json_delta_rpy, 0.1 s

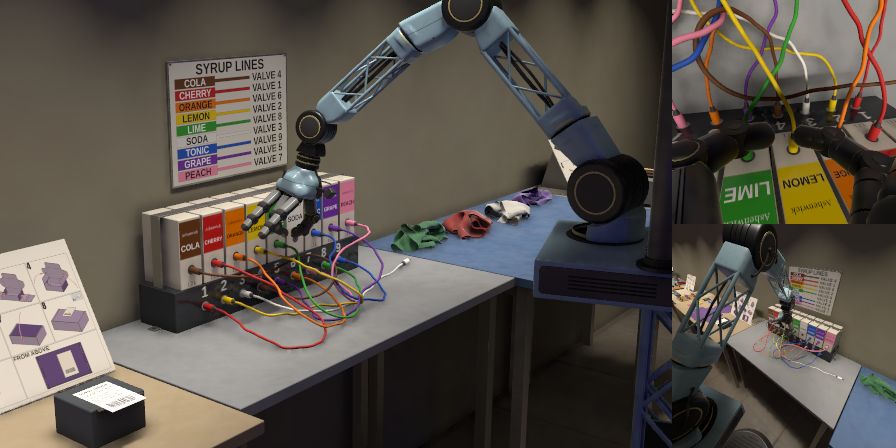R 812 -36 191, 22 13 -97, 35 91 20, 17, tips 0 -21 157, 30 124 157, 0 19 160, -30 125 157. Base. Camera -78 2043 781, 34 -91 -24, -94 -35 0

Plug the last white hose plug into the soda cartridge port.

{"arm": {"position": {"x": -13.0, "y": -24.6, "z": 0.1}, "rotation": {"roll": -0.3, "pitch": 0.2, "yaw": -4.7}}}
